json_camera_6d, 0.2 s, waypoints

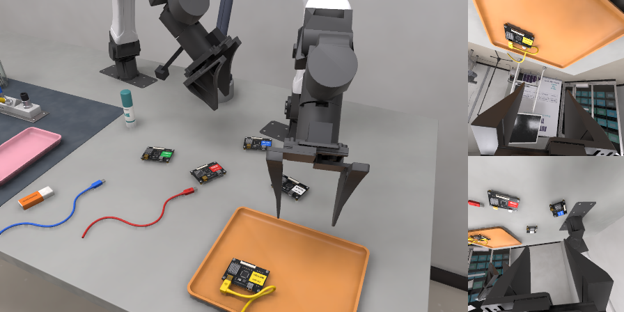R -33 -123 811, 62 73 27, 33 -56 76, 64. L 104 84 551, -14 98 -16, 98 12 -14, 75. Camera 531, 0 -80 -61
{"right": {"position": [-0.033, -0.123, 0.811], "rotation": [-0.709, 0.386, 0.590, 0.328, -0.560, 0.761], "gripper": 0.064}, "left": {"position": [0.104, 0.084, 0.551], "rotation": [0.116, 0.179, 0.977, 0.983, 0.120, -0.138], "gripper": 0.075}}

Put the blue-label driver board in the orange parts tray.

{"right": {"position": [0.009, -0.100, 0.842], "rotation": [-0.738, 0.427, 0.523, 0.210, -0.591, 0.779], "gripper": 0.064}, "left": {"position": [0.123, 0.076, 0.549], "rotation": [0.072, 0.194, 0.978, 0.992, 0.087, -0.091], "gripper": 0.075}}
